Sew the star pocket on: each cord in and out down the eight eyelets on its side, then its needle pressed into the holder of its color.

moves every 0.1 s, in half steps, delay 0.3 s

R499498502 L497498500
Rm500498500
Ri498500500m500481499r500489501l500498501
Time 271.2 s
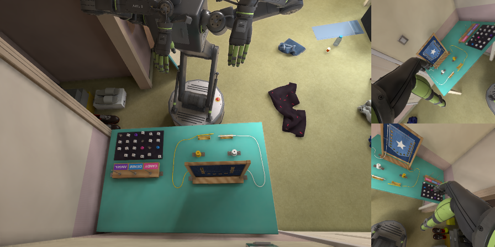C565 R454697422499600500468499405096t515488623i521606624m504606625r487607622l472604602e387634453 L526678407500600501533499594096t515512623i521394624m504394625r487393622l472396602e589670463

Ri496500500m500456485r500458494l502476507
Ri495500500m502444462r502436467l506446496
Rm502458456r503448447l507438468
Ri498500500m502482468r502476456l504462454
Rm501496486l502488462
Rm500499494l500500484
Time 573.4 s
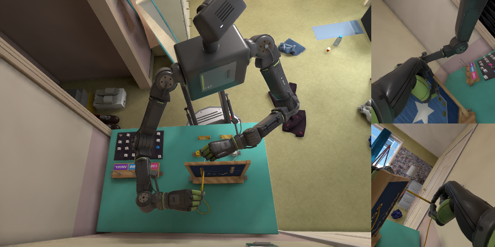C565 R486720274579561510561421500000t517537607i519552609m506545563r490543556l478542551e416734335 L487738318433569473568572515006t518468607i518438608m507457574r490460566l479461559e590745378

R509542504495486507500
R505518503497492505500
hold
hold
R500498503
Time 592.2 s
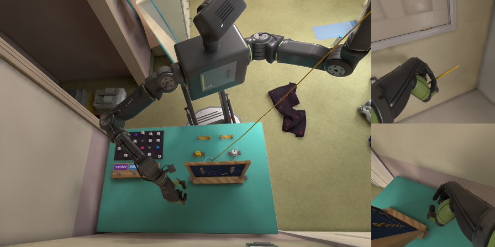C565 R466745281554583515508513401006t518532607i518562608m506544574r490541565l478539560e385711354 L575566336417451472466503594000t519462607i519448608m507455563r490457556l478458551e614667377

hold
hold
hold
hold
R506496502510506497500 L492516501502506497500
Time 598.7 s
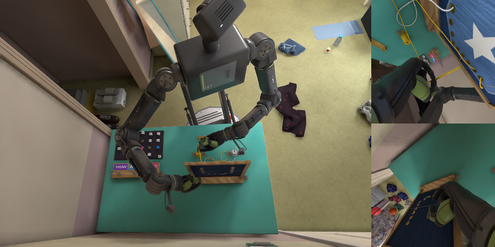C565 R484739290591525533481596480006t518532607i518562608m506544574r490541565l478539560e401721340 L478746330411462474537407508000t519462607i520448609m507455563r490457556l478458551e578763399

L506494477502506501500
L506494475502504501500
L505496479
L506496482
R502496504 L501496481500496500500
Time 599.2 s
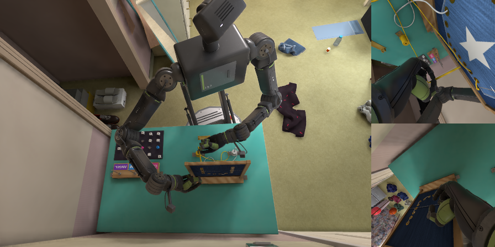C565 R484739290591525533481596480006t518532607i518562608m506544574r490541565l478539560e401721340 L478745327411462476538408506000t519462607i520448609m507455563r490457556l478458551e578762396

L493500478498482499500
L489502475494470498500
L489502475493464500500
L493500473493464500500
L501498471494474501500
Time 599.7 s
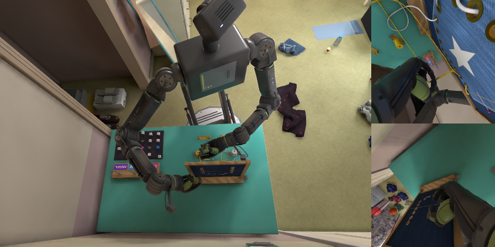C565 R484738290591525533481596480006t518532607i518562608m506544574r490541565l478539560e401721340 L478746320413462469536407510000t519462607i520448609m507455563r490457556l478458551e576761393

L508496471497486500500
L516496470498494499500
L518494471
L513494482500498500500
hold
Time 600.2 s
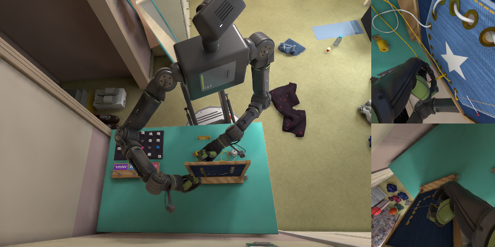C565 R484738290591525533481596480006t518532607i518562608m506544574r490541565l478539560e401721340 L478746311422460452533408522000t519462607i520448609m507455563r490457556l478458551e566765398

hold
hold
hold
hold
hold
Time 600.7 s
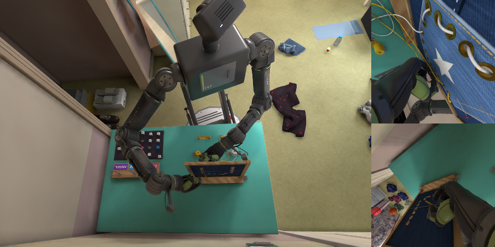C565 R484738290591525533481596480006t518532607i518562608m506544574r490541565l478539560e401721340 L479745307422461452532408523000t519462607i520448609m507455563r490457556l478458551e567764395

hold
hold
hold
hold
hold
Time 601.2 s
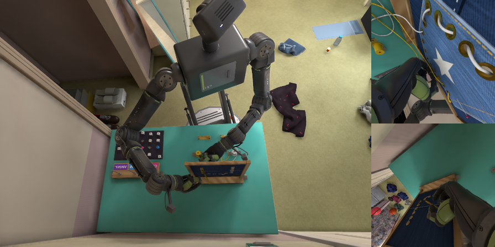C565 R484738290591525533481596480006t518532607i518562608m506544574r490541565l478539560e401721340 L479745307422460452532408523000t519462607i520448609m507455563r490457556l478458551e567764395

hold
hold
hold
hold
hold
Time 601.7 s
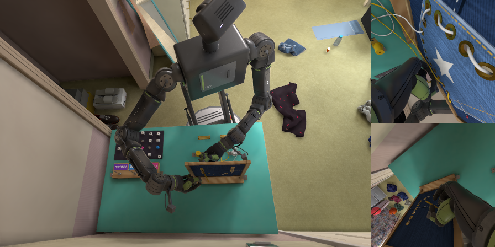C565 R484738290591525533481596480006t518532607i518562608m506544574r490541565l478539560e401721340 L479745307422460452532408523000t519462607i520448609m507455563r490457556l478458551e567764395

hold
R510508510
R518520516e498504503
R523522516
R523516516497500500500
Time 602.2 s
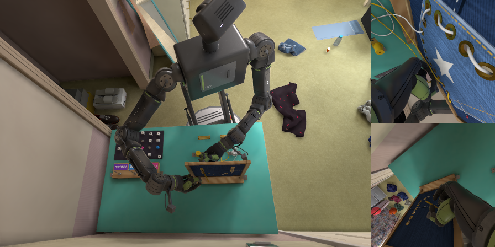C565 R484739290591525533481596480006t518532607i518562608m506544574r490541565l478539560e401721340 L479745307422460452532408523000t519462607i520448609m507455563r490457556l478458551e567764395

R524510515
R522506511
R513502507
R505498503
hold
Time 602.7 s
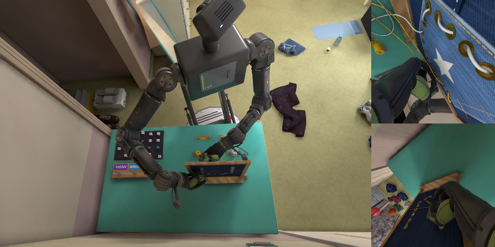C565 R490744294591525533481596479006t518532607i518562608m506544574r490541565l478539560e401723340 L479745308422461452532408523000t519462607i520448609m507455563r490457556l478458551e567765395

Rt499504500i500495500
hold
Rt500504500i501495500
Ri501495500
Ri501495500
Rt500497500i500495500
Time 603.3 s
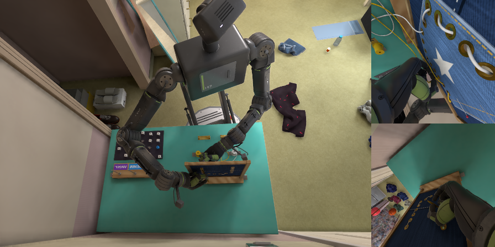C565 R491744294591525533481596479001t517535607i518559608m506544574r490541565l478539560e402724340 L479745308422460452532408523000t519462607i520448609m507455563r490457556l478458551e567765395

Rt500499499i500499499
Rt501503497i501497497m500500498r500500499l501500498
Rt501510495i501493495m500500497r500500497
Rt501510495i501492495m500500497l501500497
Ri502491495m500500497r500500497
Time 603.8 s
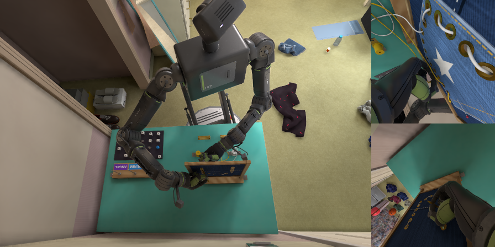C565 R491744294591525533481596479000t517535607i519553608m506544574r490541565l478539560e402724340 L479745307422461452532408523000t519462607i520448609m507455563r490457556l478458551e567765395

Rm500500497r500500497l501500497
Rm500500497
Rm500500497r500500497l501501498
Rm500500497l500500498
hold
Rm500500497r500501497l500500498
Lt501492495i501508494
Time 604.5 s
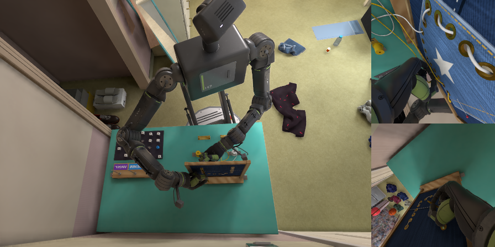C565 R491744294591525533481596479000t517537606i519553607m507544567r490541560l479539555e402724340 L479745308422461452532408523000t519462607i520448609m507455563r490457556l478458551e567765395

Lt500497498i500503498
Rm500501498r499501499l500501499 Lt500501500i500499500
Lt500503500i500497500
Lt500506500i500495500
Lt499507501i499491500m500501505r500502504l500502504
Rr500501499l500501499 Lt499503500m500502507r500501503l500501503
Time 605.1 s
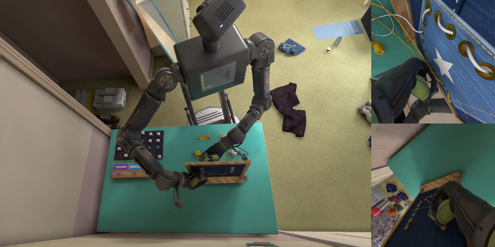C565 R491744294591525533481596479000t518537606i519553607m507544563r490542557l479540552e402724340 L480745308422460451532408523000t519463607i520447609m507455563r490457556l478458551e567765395

Li499496499m500502507r500502507l500502506
Lm499500506r500500504l500501503
Lm499500505r500500504l500500502
L502498504r500500502l501500502
L512504511m500500502r500500502
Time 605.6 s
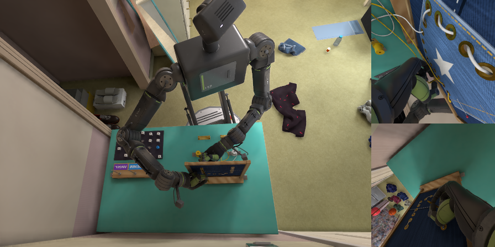C565 R491744294591525533481596479000t518537606i519552607m507545563r490543556l478541551e402724340 L480745308422461451532408523005t518468607i518438608m507457571r490459562l478461556e567765395

R503498500 L522510518
R510496485 L527514531r500501502l500500502
R520492468 L527516541498502499500
R525490454 L529510545492504497500
R525486451498500499500 L535504544486508492500
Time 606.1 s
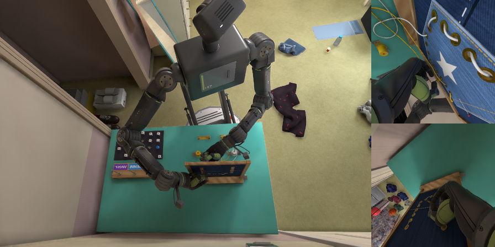C565 R491744293591525533481596479000t518537606i519552607m507545563r490543556l478541551e402724340 L482747310422461451532408523005t518468607i518438608m506457574r490459565l479461558e569765397

R510466465490496490500 L541492542474514484500
R493442483478494482500 L548482536465520480500e592464495
R478420497470492474500 L550476533460522477500e598452486
R470406508463490469500 L553474533459522475500
R466400513463488466500 L552474530457524477500
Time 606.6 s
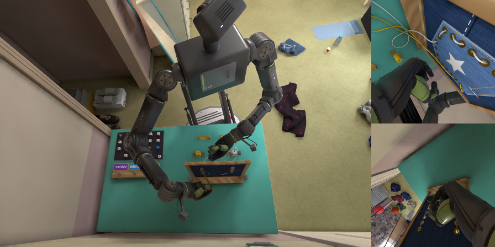C565 R495738282592522533487595473000t518537606i519552607m507545563r490543556l478541551e411724333 L492748322415461463527410534005t518468607i518438608m506457574r490460566l479461560e581765406

R467398516461488465500 L553474526457524477500
R467400518461488465500 L553474523459524475500
R467402523463488466500 L553476523459524475500
R466402527461488465500 L550476519459522478500
R465404529461488465500 L544476517463520479500
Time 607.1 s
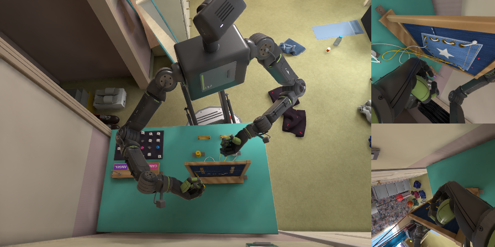C565 R486710285592505539521577440000t518537606i519552607m507545563r490543556l478541551e400722341 L507742331403477499517425564005t518468607i518438608m506457574r490460566l479461560e608748404

R466412534460488464500 L533480512472516485500
R470426538460488464500 L524486507481512489500
R478454538464488467500t501509496i502490493 L512492504489506495500
R486484534471490472500
R496512527480492480500 L500500503
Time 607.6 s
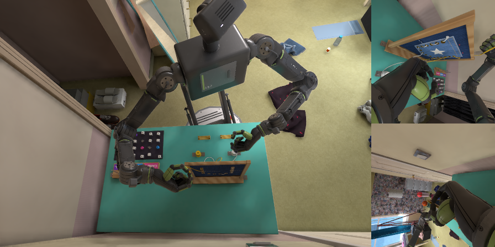C565 R477687293587493549547543423000t518537606i519552607m507545563r490543556l478541551e397724345 L517738335402495518518443580005t518468607i518438608m506457574r490460566l479461560e615741405

R503526517488496489500
R506520509493498495500
hold
hold
hold
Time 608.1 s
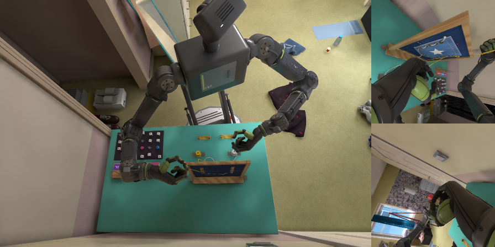C565 R475687300582488557558516420000t518537606i520552608m507545563r490543556l478541551e401736350 L518738335402497520518445582005t518468607i518438608m506457574r490460566l479461560e616740406

hold
hold
hold
hold
hold
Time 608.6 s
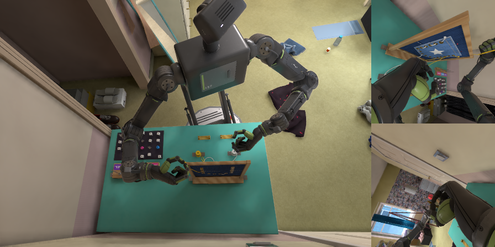C565 R475687300581488557558516420000t518537606i520552608m507545563r490543556l478541551e401736350 L518738335402497519518445582005t518468607i518438608m506457574r490460566l479461560e616740406

hold
hold
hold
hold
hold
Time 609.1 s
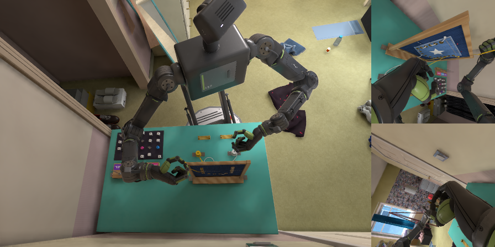C565 R475687300581488557558516420000t518537606i520552608m507545563r490543556l478541551e401736350 L518738335402497519518445582005t518468607i518438608m506457574r490460566l479461560e616740406

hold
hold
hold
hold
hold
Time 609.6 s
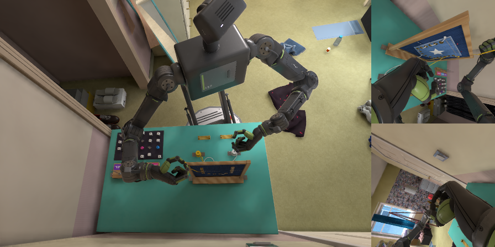C565 R475687300581489557558516420000t518537606i520552608m507545563r490543556l478541551e401736350 L518738335402497519518445582005t518468607i518438608m506457574r490460566l479461560e616740406

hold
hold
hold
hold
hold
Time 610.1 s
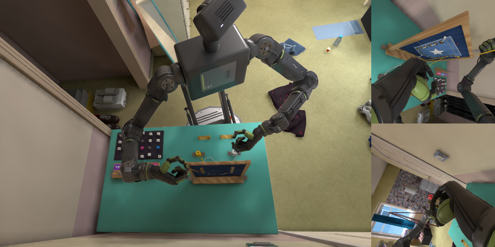C565 R475687300581488557558516420000t518537606i520552608m507545563r490543556l478541551e401736350 L518738335402497519518445582005t518468607i518438608m506457574r490460566l479461560e616740406

R500502507491500499500
R497508510482498497500
R496510512481498496500
R497508510485500497500
R501502513491500499500
R501500513
R501498513
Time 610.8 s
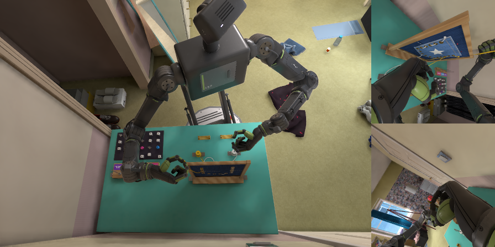C565 R474689301581493559559506419000t518537606i520552608m507545563r490543556l478541551e402738351 L518738335402497519518445582005t518468607i518438608m506457574r490460566l479461560e616740406

R501500513
R500510510
R500524507
R499538504503500502500
R499556504505500503500
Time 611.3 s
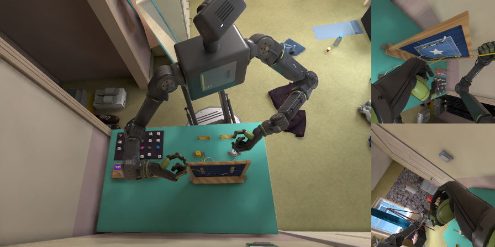C565 R474690304581494559559504419000t518537606i520552608m507545563r490543556l478541551e402740353 L518738335402497519518445582005t518468607i518438608m506457574r490460566l479461560e616740406

R499564502507500505500
R497564500507500505500t498508496
R494558501507500505500
R496548502
R498530503
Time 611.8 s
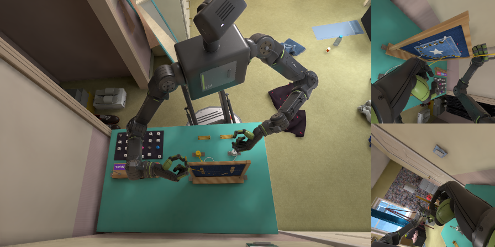C565 R474701304581494558559507419000t520537606i520552608m507545563r490543556l478541551e403744358 L518738335402497519518445582005t518468607i518438608m506457574r490460566l479461560e616740406

hold
R499506502502500501500
R499504502
R499500502
R500482500499504502500
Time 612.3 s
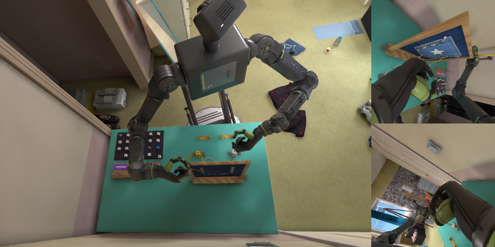C565 R473709304581493558558510419000t519537607i520552607m507545563r490543556l478541551e403747362 L518738335402497519518445582005t518468607i518438608m506457574r490460566l479461560e616740405

R498460499494508501500
R495430497490512500500
R495408497488516499500
R496396495487518498500
R495392494487520498500e474452474
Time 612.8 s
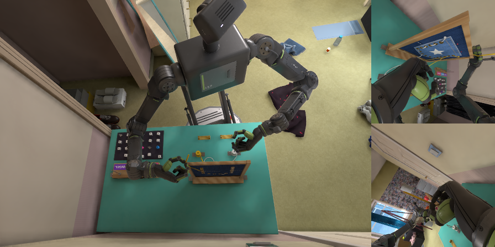C565 R473701303584496554554507416000t519537606i520552607m507545563r490543556l478541551e401744360 L518738335402497519518445582005t518468607i518438608m506457574r490460566l479461560e616740405

R493390493486522500500
R493390493484522498500
R495390494484522498500
R493390493484524498500
R493390493482524497500
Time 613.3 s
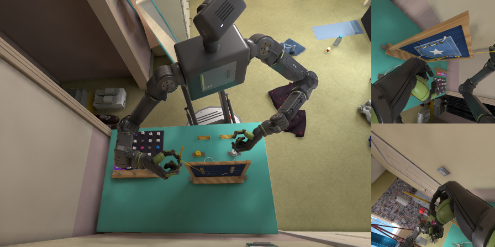C565 R471676301592501539539496408000t519537606i520552607m507545563r490543556l478541551e396734355 L518738335402497519518445582005t518468607i518438608m506457574r490460566l479461560e616740406

R493390493482524497500t498508496
R493392493484526498500
R493392493483526500500
R493392493481526499500
R493392493482526497500
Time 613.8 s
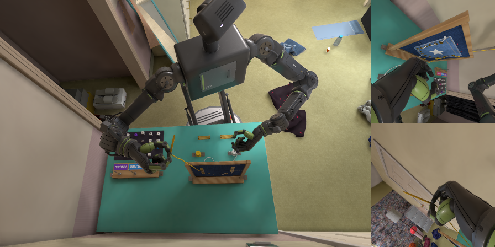C565 R470647297598504517518481404000t519537606i520552607m507545563r490543556l478541551e390715348 L518738335402497519518445582005t518468607i518438608m506457574r490460566l479461560e616740406

R493392493482526497500
R495392494481526499500
R496392492481528499500
R496392492480528498500
R493394493480528498500
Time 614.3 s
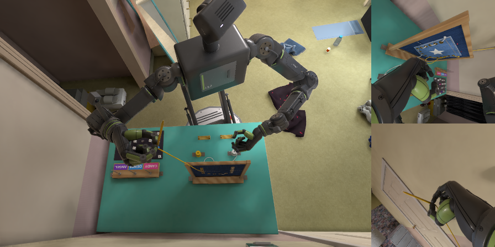C565 R467619293600504493494465407000t519537607i520552607m507545563r490543556l478541551e392696341 L518738335402497519518445582005t518468607i518438608m506457574r490460566l479461560e616740406

R493394493480528498500
R494394491481528499500
R494396491481528499500
R494396491480528498500
R495398489480528498500
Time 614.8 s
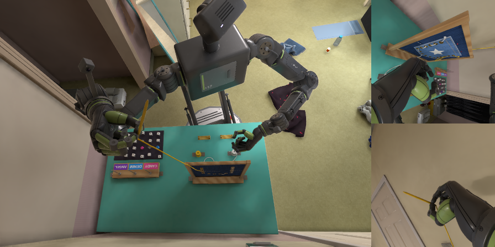C565 R464590289594499467471448419000t519537607i520552607m507545563r490543556l478541551e404679330 L518738335402497519518445582005t518468607i518438608m506457574r490460566l479461560e616740406

R495404489481528499500t497508495
R496414492481526499500
R496434495487520498500e527456510
R498456496491512499500
R497476500494506498500
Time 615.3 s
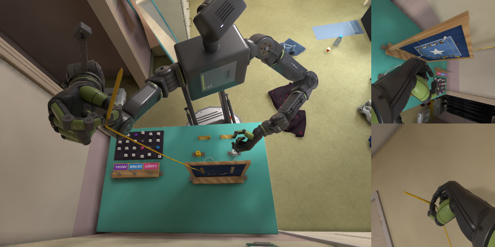C565 R462560284582489444451435442000t517537606i520552607m507545563r490543556l478541551e420657329 L518738335402496519518445582005t518468607i518438608m506457574r490460566l479461560e616740406

hold
hold
hold
hold
Rt502508496
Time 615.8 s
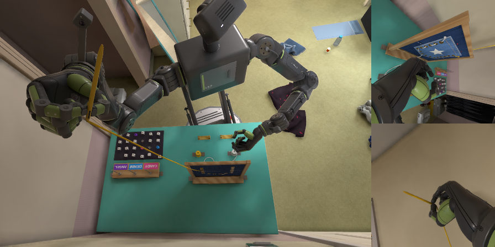C565 R461554283578486439447433448000t515537606i520552607m507545563r490543556l478541551e422653330 L518738335402497519518445582005t518468607i518438608m506457574r490460566l479461560e616740406

R499498504
hold
hold
hold
hold
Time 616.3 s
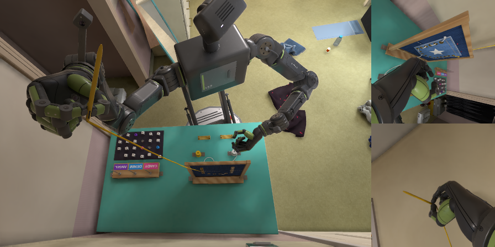C565 R461554283578486439447433448000t515537606i520552607m507545563r490543556l478541551e422653330 L518738335402497519518445582005t518468607i518438608m506457574r490460566l479461560e616740406

hold
R503516502502498504500 L496500499489504495500
R507538500506494509500 L490500497479506492500
R512564497511490513500 L483502496471506492500
R516582494513488517500 L481502496468506490500
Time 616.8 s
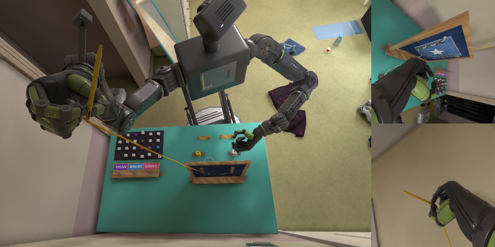C565 R461555283578486440448433448000t515537606i520552607m507545563r490543556l478541551e422653330 L518738335402497520518446582005t518468607i518438608m506457574r490460566l479461560e616740406

R517594493512486518500 L481502496465506487500
R519598494509484519500t503509496e458558500 L481502496464506489500
R521598495508484520500e457558506 L481504496465508490500
R520600497506484519500 L481504496467508488500
R518600496504482518500 L482502494465508490500
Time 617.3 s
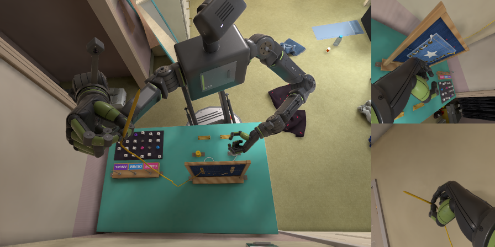C565 R465577281585503447463432437000t515537606i520552607m507545563r490543556l478541551e415664328 L513740333404513524519470593005t518468607i518438608m506457574r490460566l479461560e613742402

R519602494503482520500 L482502494465508490500
R518600496502482518500 L482502494465508490500
R517600497500482517500 L482502494465508490500
R517602497498480516500e464550526 L481502496465508490500
R520602497496480517500 L482502494467508488500
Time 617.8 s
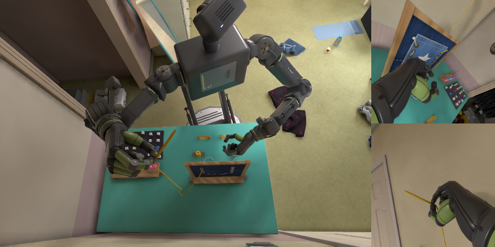C565 R471606279590521461485431429000t517537606i520552607m507545563r490543556l478541551e404681330 L508742331408531524525500597005t518468607i518438608m506457574r490460566l479461560e609745399

R517602497494480515500 L482502494467508488500
R517604497494480515500 L482502494465508490500
R517604497494480515500 L482502494465508490500
R518604498492480514500 L482504494465508490500
R518604498491478513500 L483504493465508490500
